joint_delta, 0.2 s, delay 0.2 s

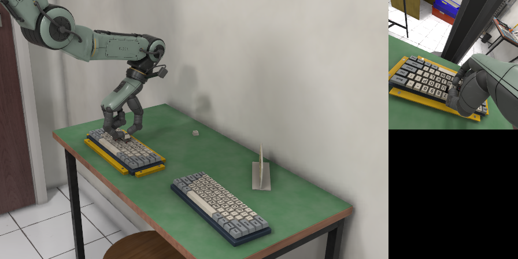R joints -44 29 48 4 -110 -156, 403 290 40, 13 -12 -98, -91 -41 -7, 2, tips 22 41 129, 24 70 131, 8 53 79, -13 50 71. Torso joints 789. Base. Camera 506 -1042 650, 6 91 -41, 100 -7 1

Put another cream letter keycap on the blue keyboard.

R501507475500518499498t501506497i501494497m500500498r500501498 B500500500
